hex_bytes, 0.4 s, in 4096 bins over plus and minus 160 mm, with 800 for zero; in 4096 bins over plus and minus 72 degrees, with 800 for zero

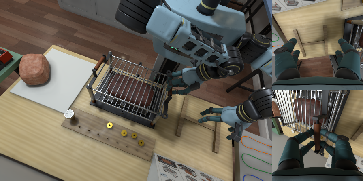R 212 467 290, -46 88 8, 87 47 -16, 12, tips 19 -15 130, 19 14 130, -19 14 130, -19 -15 130. L 389 492 141, -1 100 0, -86 -1 51, 105, tips 18 61 131, 19 -61 131, -19 -61 131, -19 62 131. Base. Camera 744, 11 87 49, 99 -13 0

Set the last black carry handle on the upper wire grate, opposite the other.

85283F85480281E839FFF8008008008008008008008008008008008008008008008008008000F0800800800800800800800800800800800800800800800
